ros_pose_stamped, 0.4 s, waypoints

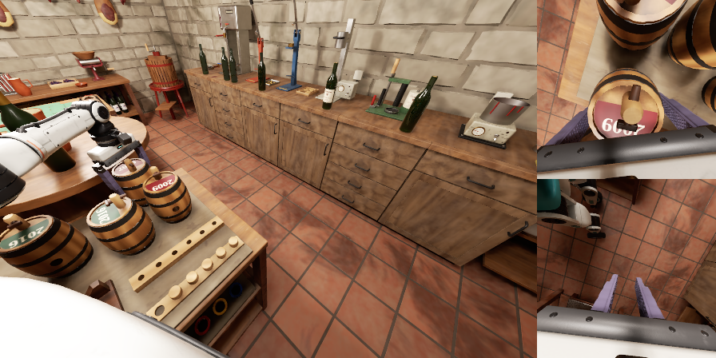R 320 -390 270, 0 0 -100, 98 -18 0, 38. L 443 661 101, 0 0 -100, -99 -13 0, 128. Base. Head 20 42. Camera 149 29 556, 70 25 -67, 34 -94 0
right_pose: {position: {x: 0.3203, y: -0.3897, z: 0.2697}, orientation: {x: 0.768, y: 0.641, z: -0.001, w: 0.001}}
right_gripper: {position: 0.0385}
left_pose: {position: {x: 0.4427, y: 0.6614, z: 0.1007}, orientation: {x: -0.753, y: 0.658, z: 0.001, w: 0.000}}
left_gripper: {position: 0.1278}
base: {forward: 0.0000, left: 0.0000, turn_left: 0.000}
head: {pan: 0.349, tilt: 0.734}

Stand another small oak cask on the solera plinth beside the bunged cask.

left_pose: {position: {x: 0.4428, y: 0.6613, z: 0.1008}, orientation: {x: -0.753, y: 0.658, z: 0.001, w: 0.001}}
left_gripper: {position: 0.0878}
